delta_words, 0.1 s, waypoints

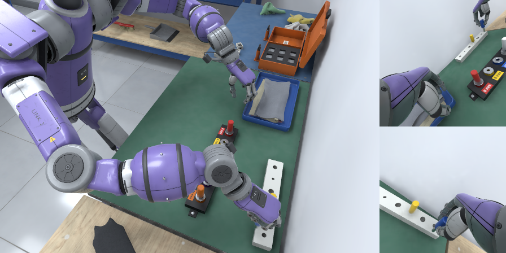R 173 637 280, 6 100 -3, 92 -7 -39, 12, tips 16 34 124, 24 61 125, 7 61 125, -10 43 56. L 186 629 737, 6 100 -4, -78 7 62, 35, tips 15 -22 124, 24 -72 125, 6 -72 125, -10 -40 66. Base. Camera 731, 0 73 68, 100 0 0

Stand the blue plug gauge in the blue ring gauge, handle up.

R left 20 away 50 tipaway 0 close 12t500511496i499494499m500495498r500500500 L right 0 ccw 1 close 1t500500500i500501500m500501500r500500500 B500501500
